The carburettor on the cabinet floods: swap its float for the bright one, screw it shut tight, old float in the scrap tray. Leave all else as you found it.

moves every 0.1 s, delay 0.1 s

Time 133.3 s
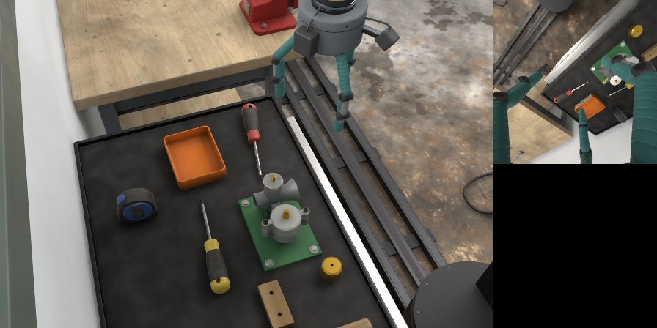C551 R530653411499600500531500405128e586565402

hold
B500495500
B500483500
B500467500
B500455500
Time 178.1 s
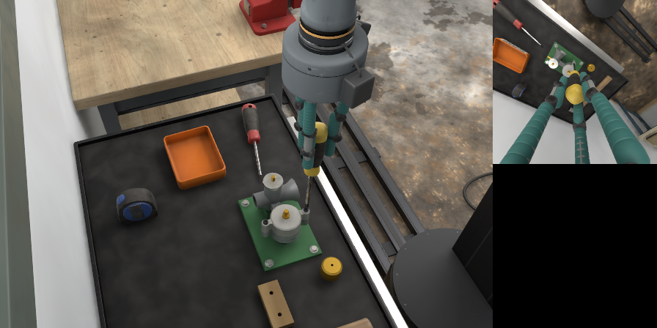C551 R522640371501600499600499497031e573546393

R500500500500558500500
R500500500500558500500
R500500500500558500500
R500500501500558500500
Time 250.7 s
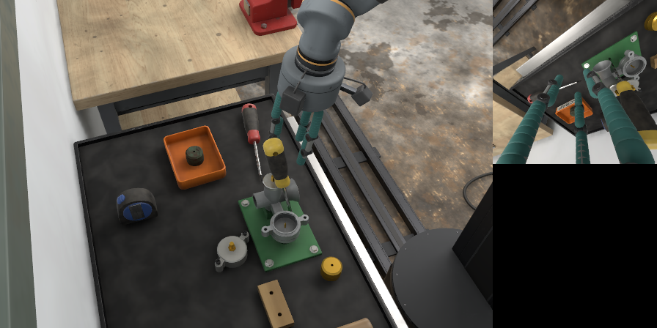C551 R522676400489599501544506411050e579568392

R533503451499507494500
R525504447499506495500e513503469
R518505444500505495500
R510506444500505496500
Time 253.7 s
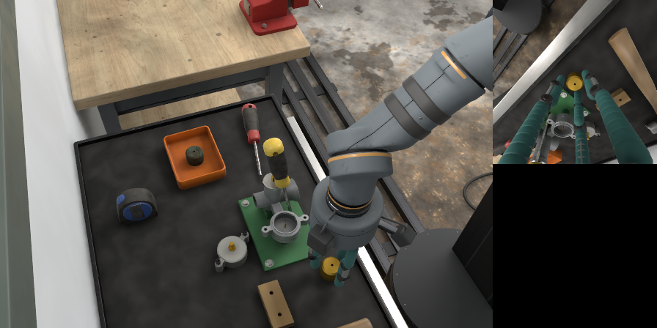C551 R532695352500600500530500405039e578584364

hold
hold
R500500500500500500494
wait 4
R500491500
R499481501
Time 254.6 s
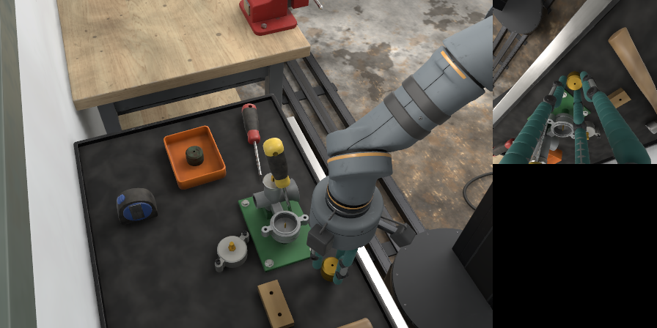C551 R532694352500600500530500405034e578583364

R496471504
R491466508
R483466514
R474469521
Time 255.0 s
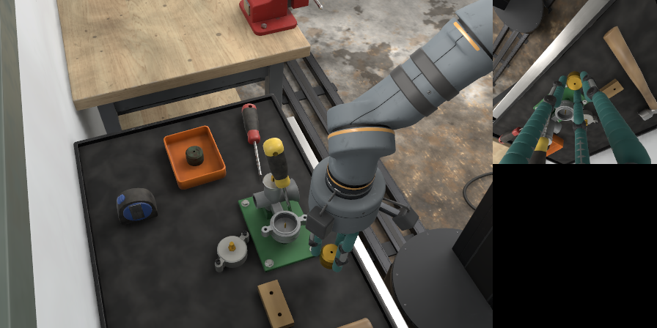C551 R530681355499600500530500405034e578574367

R470475524
R470482524
R474493521
R480501516e485510511
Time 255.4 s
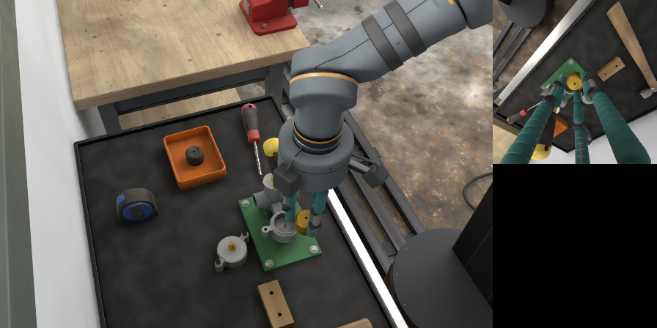C551 R519672364500600500530500405034e572572373

R488507509e492511506
R494510505
R498507501
hold
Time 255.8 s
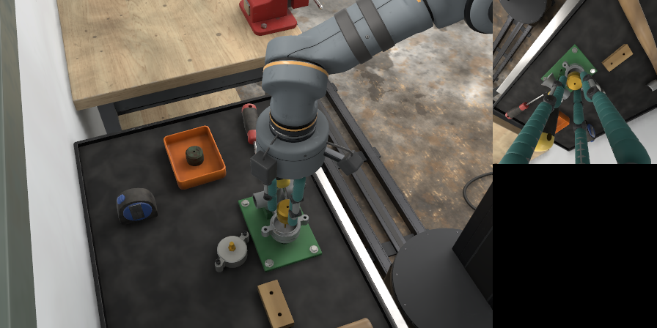C551 R513674369500600500530500405034e567577376

hold
hold
R500502500
R500505500
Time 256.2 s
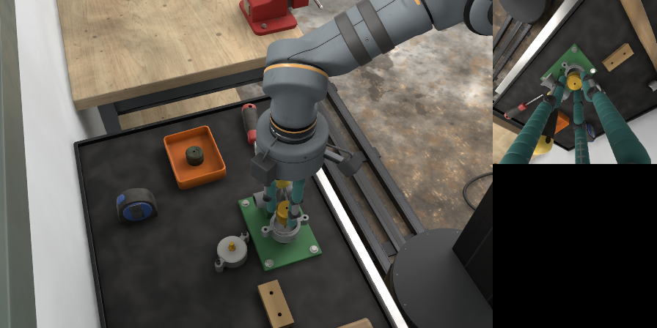C551 R513674369499600500530500405034e567577376

R499507500
R499509500
R500510500
R500510500
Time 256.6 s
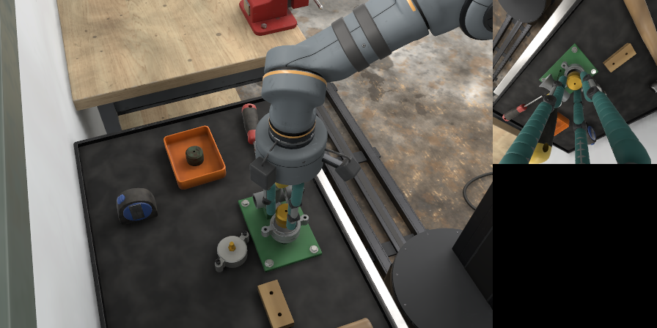C551 R513678369500600500530500405034e566579376

R501510500
R500508500
R500506500
R500504500
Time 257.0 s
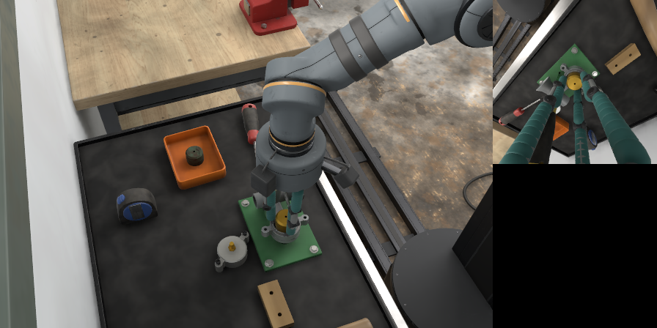C551 R513682369500600500530500405034e565582376

R500502500
hold
hold
R500500500500500500531
hold
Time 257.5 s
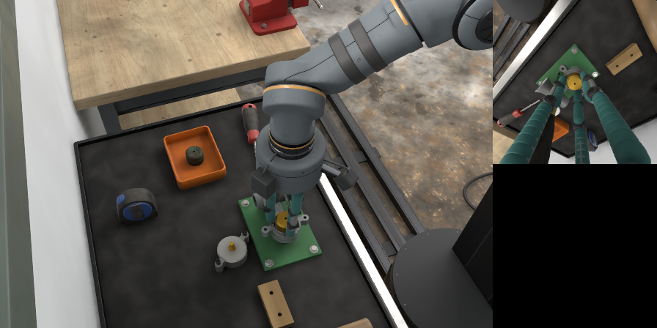C551 R513683369499600500530500405034e565582376

hold
hold
hold
hold
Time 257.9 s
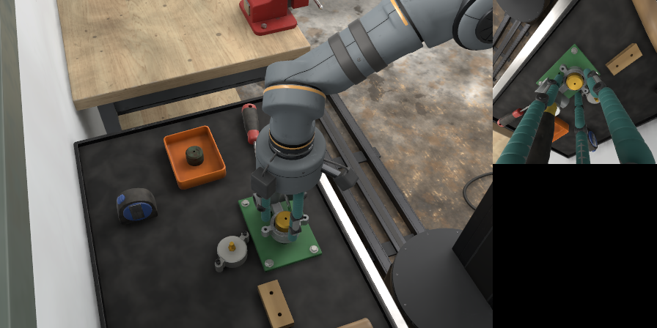C551 R513683369499600500530500405057e565582376

hold
hold
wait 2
R500490500
R498479497500498500500
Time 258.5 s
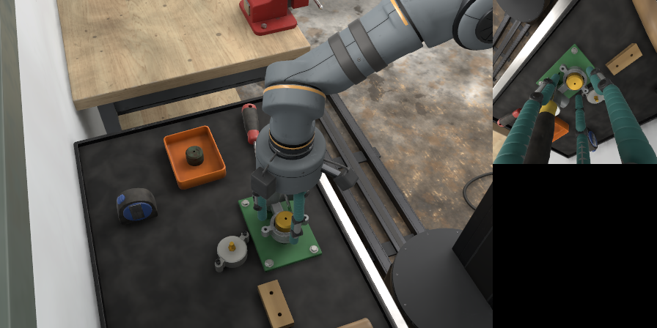C551 R513682369500600500530500405065e565582376

R491479486499491502500
R481487476499483503500
R468501477500476504500
R458514485500472506500
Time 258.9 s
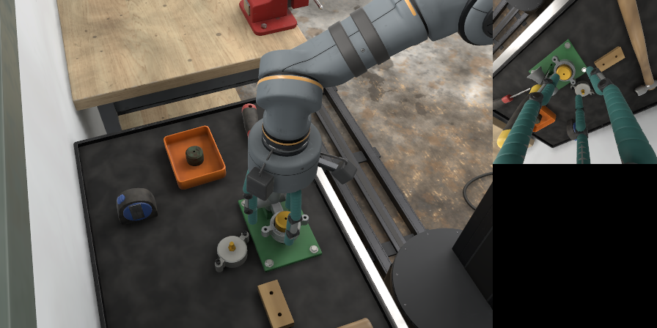C551 R505675361495600499552502414065e562581373

R461519498499476505500
R470518508498483504500
R480516509498490503500
R489514505499496502500
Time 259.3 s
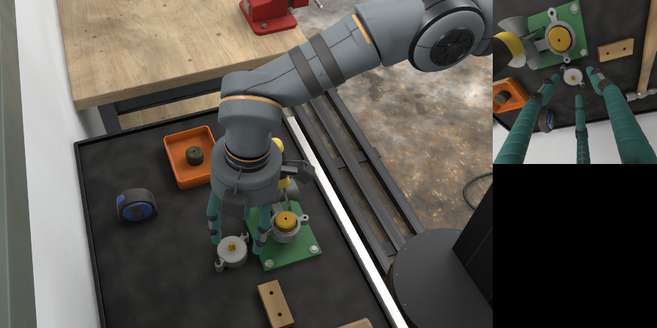C551 R492683363491600497573504432065e553592378

R495509501
hold
R499500500500500501500
hold
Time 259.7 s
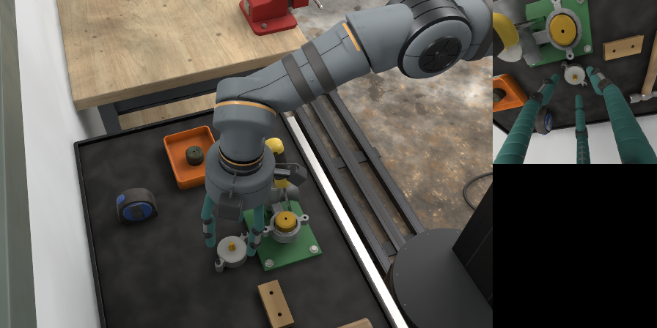C551 R490685363490599496573505432065e553594378

R500501500
R500506500500499500500
R500512499500497500500
R499517499500497500500
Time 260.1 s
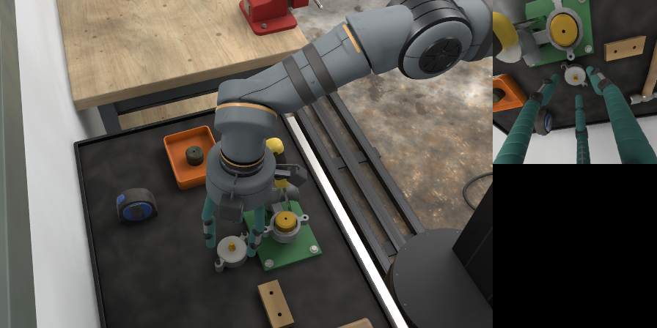C551 R490688363490599496575505434065e552596378

R498521500500497500500
R497519500
R498516499
R498510499
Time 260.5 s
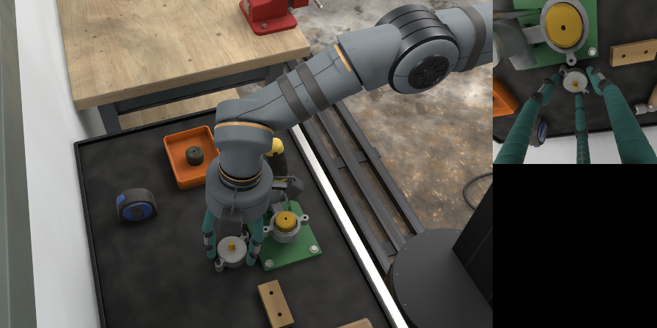C551 R489695363490599496577505436065e551602379

R499507500
hold
hold
hold
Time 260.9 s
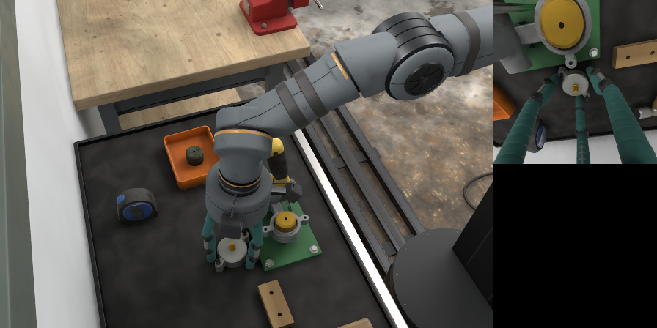C551 R489698363490599496577505436065e551605379

hold
R500500500500499501482
hold
R500500499500500500500
hold
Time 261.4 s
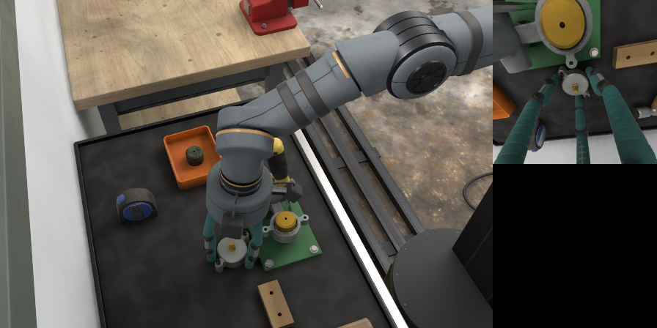C551 R489698363489599496577506437056e551604379

hold
R500500501
R500500501500500500492
R500500500
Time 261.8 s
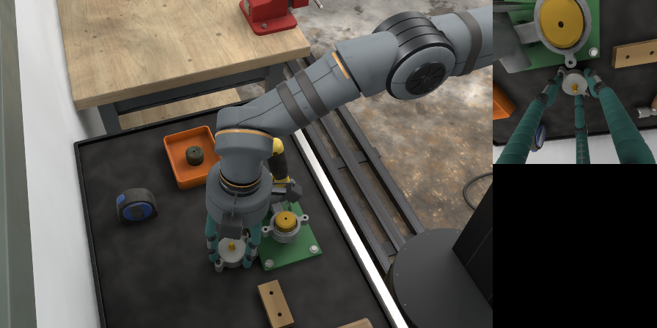C551 R489698363490599496577505436053e551604379

hold
hold
R500491500e503497498
R500480500e503487497
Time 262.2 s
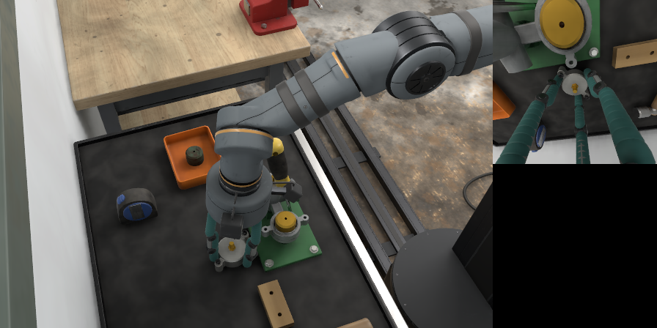C551 R489698363490599496577505436053e551604379

R501470500
R502463500501501500500
R507459500500507500500
R514457500500515499500
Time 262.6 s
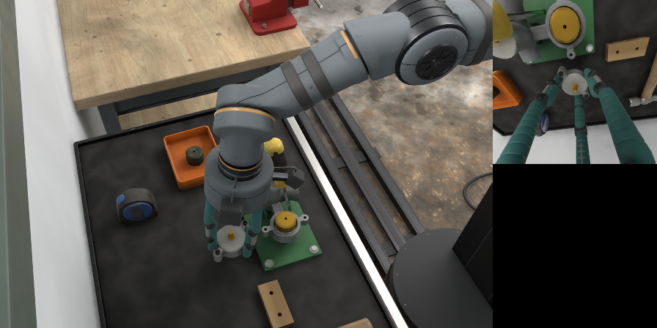C551 R489684363489599496576506435053e554591378

R527466499500521499500
R538477500500525499500
R543489503501524499500e539475489
R540496506501522499500e534483492
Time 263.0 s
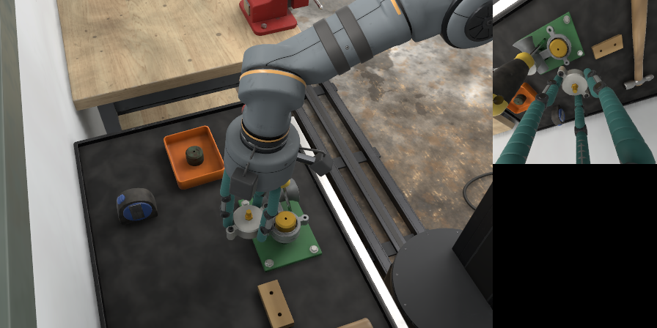C551 R500672362488599498555505417053e563579374

R529503513501517499500e524489499
R515508518500511499500
R506512514500506499500
R502511507
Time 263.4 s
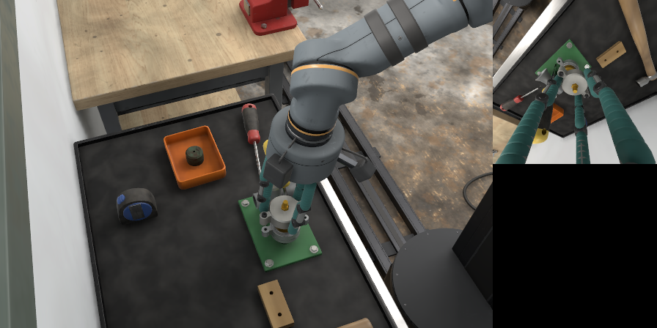C551 R513673368488599501531504405053e574574374

hold
R501501500
hold
hold
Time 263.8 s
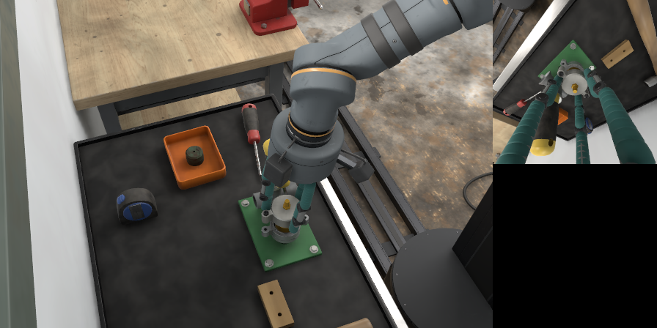C551 R513675369489599501531505405053e574575374

hold
hold
hold
R500502500
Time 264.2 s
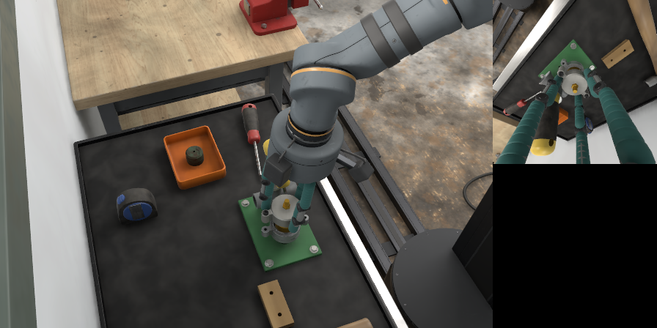C551 R513675369489599501531505405053e574575374

R500505500
R500507500
R500507500500501500500
R500508500
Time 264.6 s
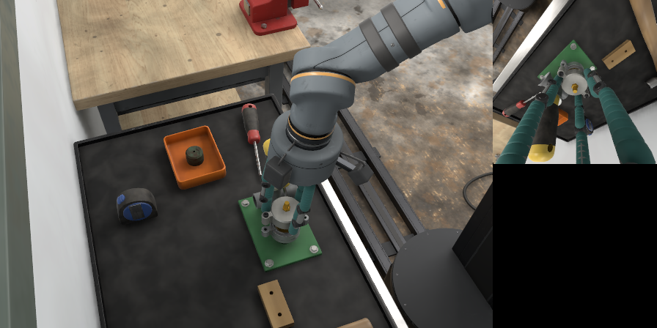C551 R513677369489599501531505405053e573576374

R500509500
R500509500
R500507500
R500505500
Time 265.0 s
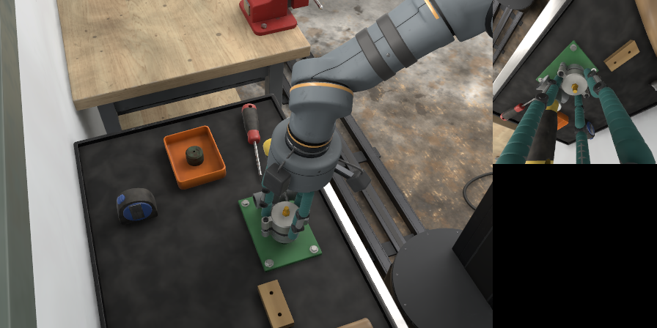C551 R513681369489599501530505405053e573578374

R500504500
hold
hold
R500501500500500500514
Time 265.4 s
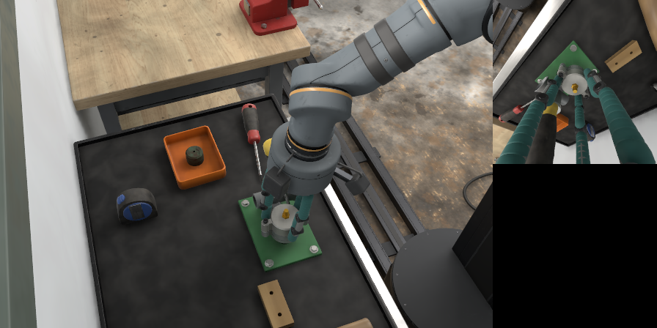C551 R513682369489599502530505405053e572579374

hold
hold
hold
R500500500
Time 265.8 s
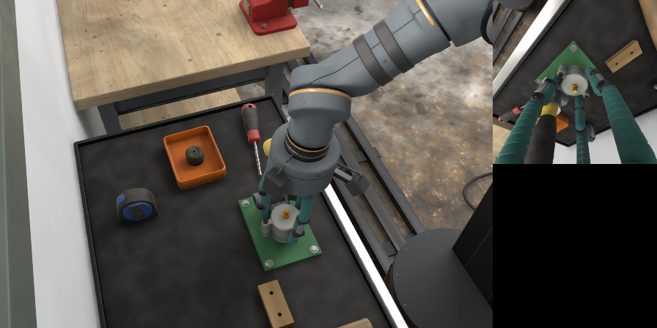C551 R513683369489599502530505405066e572580374

hold
hold
hold
R500492500
R499484500
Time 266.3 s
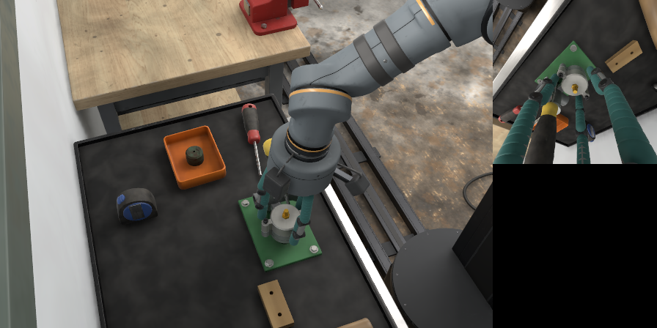C551 R513682369489599502530505405067e572579374

R499476501
R499471502500500499500
R498468508498499494500
R496470515495499488500
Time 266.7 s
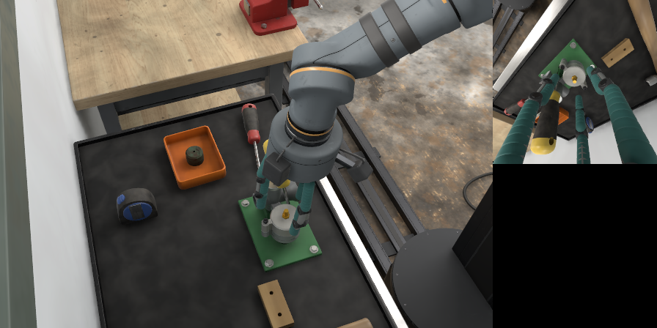C551 R513671369490599501530504405067e572572376

R493479521493500484500
R492489523493500484500
R494495522494500486500
R496497518495500489500
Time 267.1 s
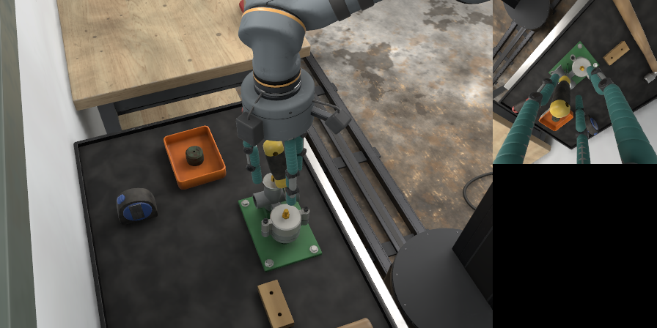C551 R510663378511599492530489405067e558574389

R498498513496500493500
R498500509497500496500
R499500504
hold
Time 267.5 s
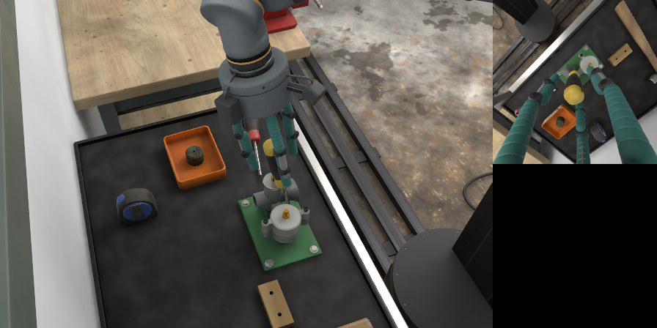C551 R509662384520597487529482406067e552577395

hold
hold
R500501500500500500460
R500501500501500500460
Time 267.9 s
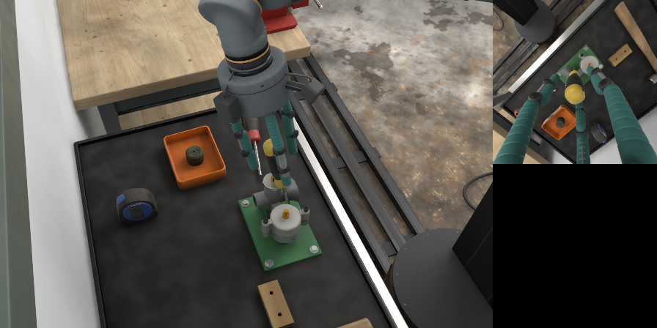C551 R509662383520597487529482406067e552577395

R500501499501500500460
R500500499500500500460
R501500500500500500460
R500500500500500500460
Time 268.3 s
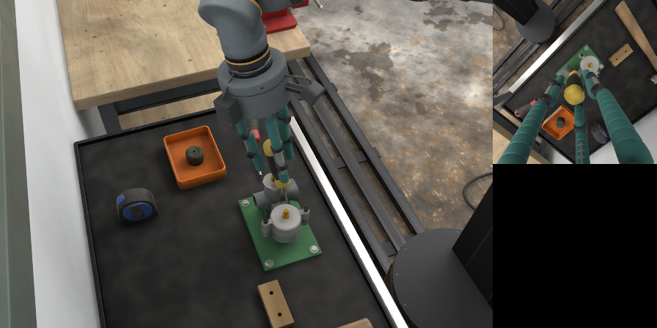C551 R509662383520597488529482406042e552578395

R500500500500500500467
hold
hold
hold
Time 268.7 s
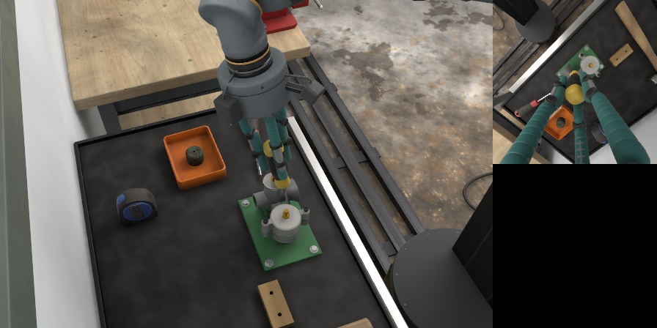C551 R509662383520597488529482406031e552577395

R499492500499497501500
R499482501498492502500
R500475501497478504500
R501472499495464507500e509480497
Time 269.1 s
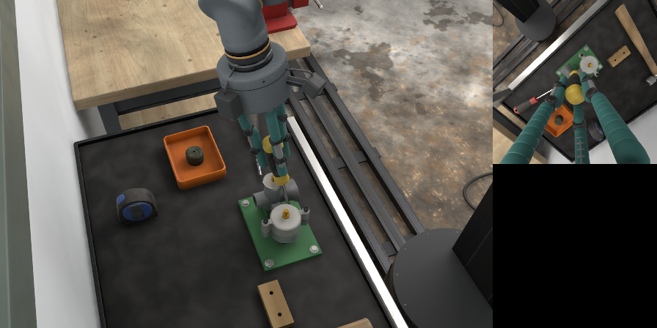C551 R509657384519597488539481410031e553572395

R502472498495454509500
R503472498495448509500
R504474498496445508500
R504475498496445508500
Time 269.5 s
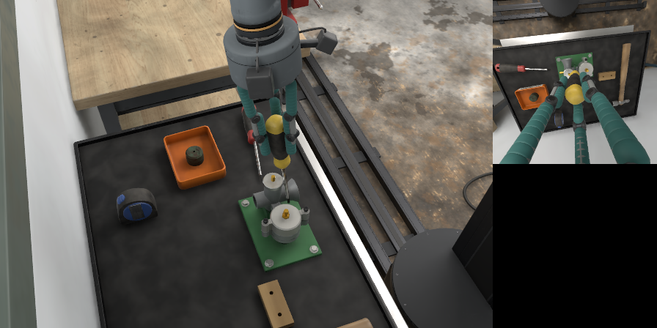C551 R510647383513599492586485451031e558564393

R506477494497445507500
R511479489499445507500
R517486485500448506500
R520493482500452505500e525482485
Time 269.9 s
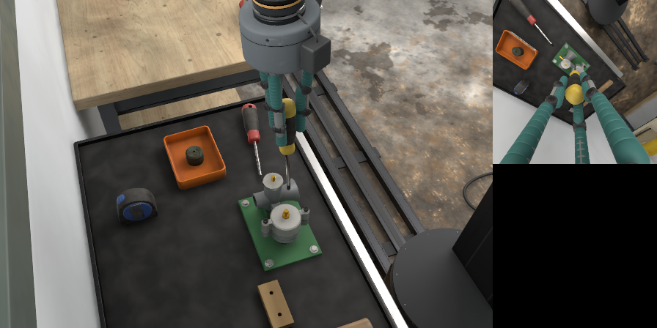C551 R513636379505600497591497541031e569550390

R519500482501460503500e521488485
R516505485502467503500
R510509491501477502500
R505509496500486501500
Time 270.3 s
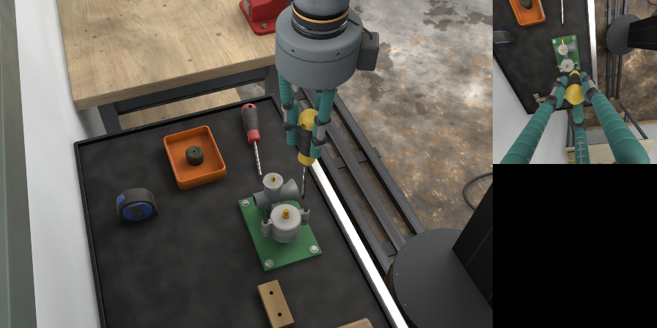C551 R521637372500600500554500584031e576546385

R502505499500493500500
hold
hold
hold
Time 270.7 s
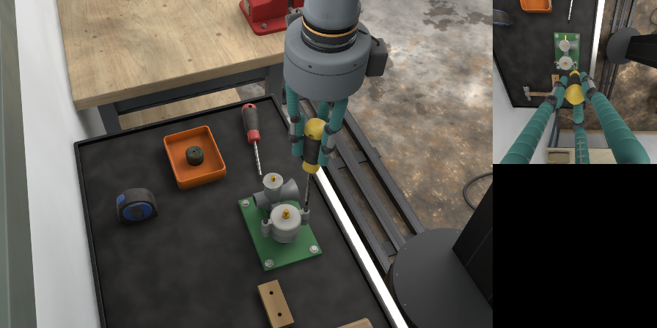C551 R522638371500600500546500589031e576546385

R500502500500495500500
R500504500500491500500
R500504500500493499500
R500503500
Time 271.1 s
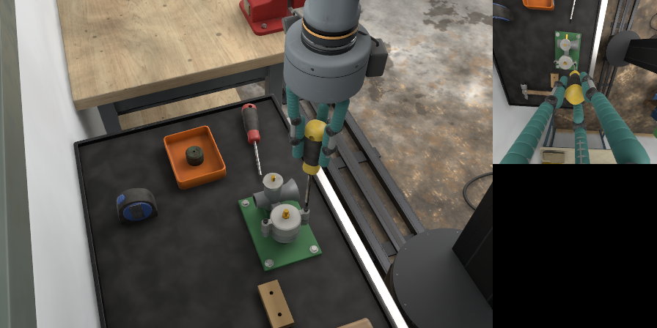C551 R522640371500600500539500592031e576546385

R499503500
R500504500
hold
hold
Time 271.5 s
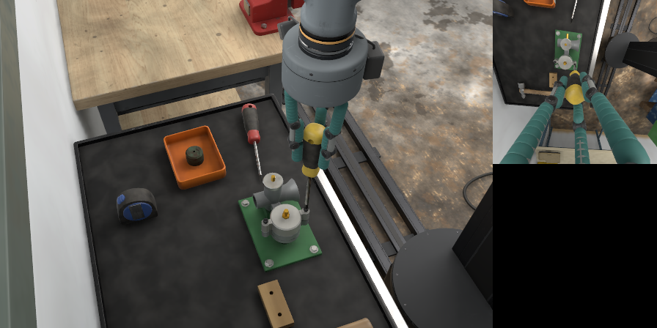C551 R522641371500600500538500592031e575547385

hold
R500501500500500500500
R500501500500505500500
R500502500500527500500
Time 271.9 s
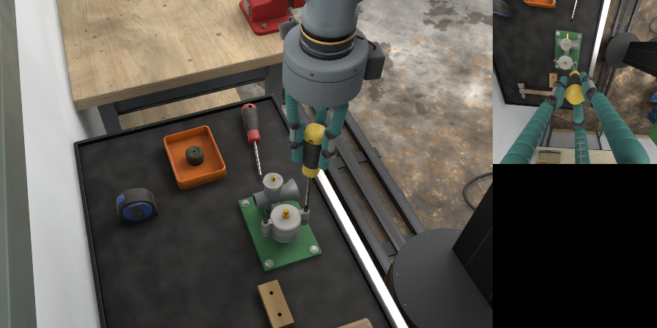C551 R522641371500600500539500592031e575547385

R499502500500548500500
R499502500500557500500
R499502500500558500500
R499502500500558500500e503506494
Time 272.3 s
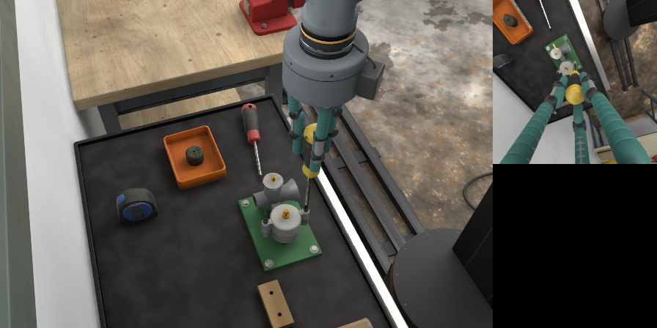C551 R522641371500600500589500546031e576547384

R500502500500559500500
R500502500500559500500
R500502501500558500500
R500502501500559500500
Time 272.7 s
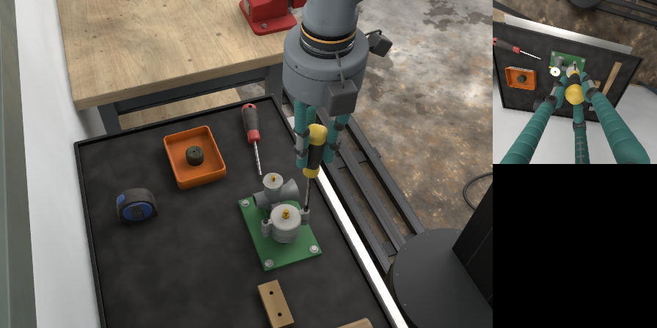C551 R522641372500600500592500460031e577549382

R500502500500559500500
R500502500500559500500
R500502500500558500500
R500502500500559500500e504507496
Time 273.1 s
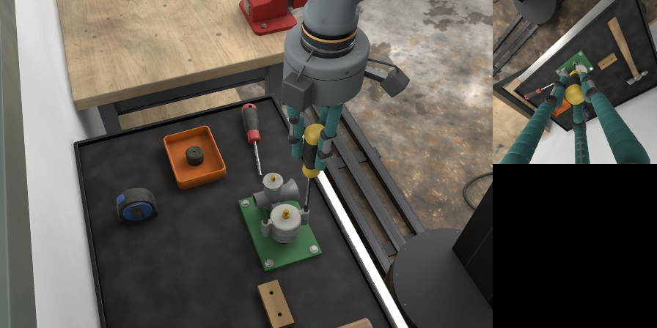C551 R522641372499600499527500404031e578550381

R500502500500558500500
R501502500500558500500
R501502500500558500500
R501503500500558500500
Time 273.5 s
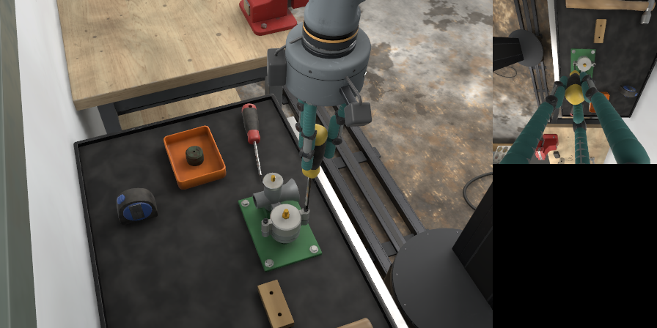C551 R522641372499600500443499417031e579553379

R500503499500559500500
R500503499500559500500e503510496
R500503499500558500500
R500503499500558500500
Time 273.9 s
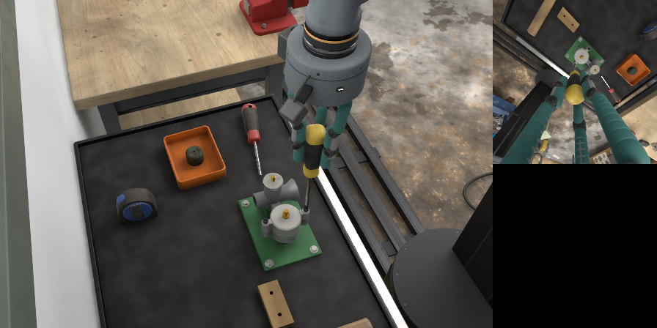C551 R522641372499600500400499502031e581556378

R500503499500559500500
R499503499500558500500
R499503499500559500500
R499503499500558500500
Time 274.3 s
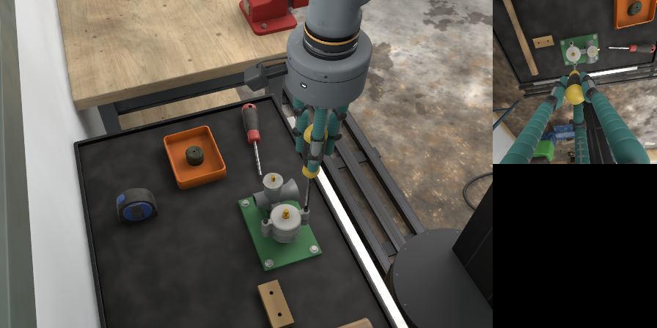C551 R522641371499600501438499579031e581559377

R499503499500553500500
R499503500500532500500
hold
hold
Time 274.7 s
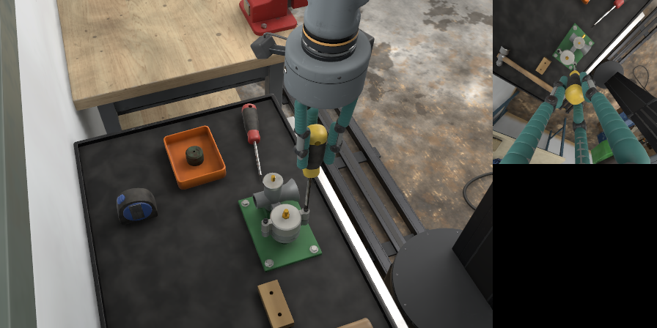C551 R522641371500600501483499599031e580560377

R500502500
R499498500
R499495500500496500500
R500494500500476500500e500499500
R502497500500454500500
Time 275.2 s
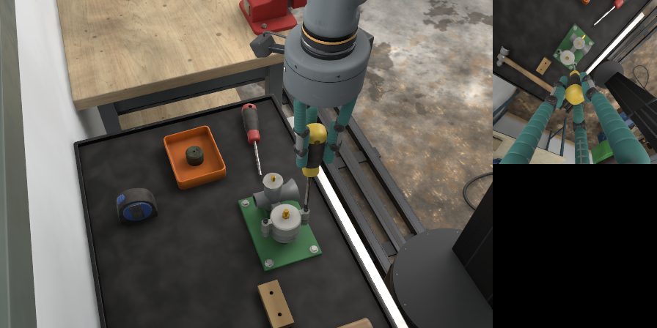C551 R522640371500600501481499598031e581560377

R502499500500443500500
R500500501500441500500
R499500501500442500500
R500500501500442500500
